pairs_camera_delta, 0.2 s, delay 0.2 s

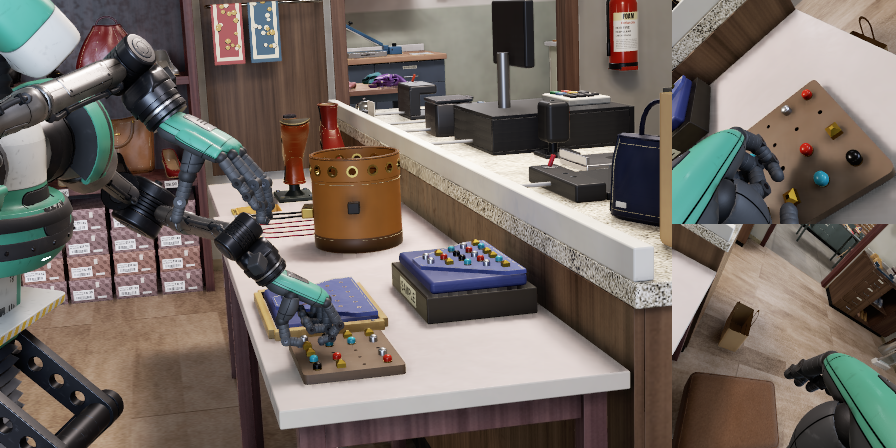R -148 -14 1433, 6 98 20, 99 -2 -16, 96, tips 15 -12 123, 21 106 124, 4 106 125, -13 107 122, -28 104 102. L -41 205 1848, 6 98 18, -98 9 -15, 12, tips 18 -28 107, 18 -66 108, 6 -44 74, -10 -40 66, -21 -39 59. Camera 590, -6 -98 -20

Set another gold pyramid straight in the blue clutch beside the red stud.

R: position x=+0 y=+0 z=+0 | L: position x=+0 y=+13 z=+3 grip=+1 thumb thumb_x=+0 thumb_y=+0 thumb_z=+0 index index_x=+0 index_y=+0 index_z=+0 middle middle_x=+0 middle_y=+0 middle_z=+0 ring ring_x=+0 ring_y=+0 ring_z=+0 little little_x=+0 little_y=+0 little_z=+0
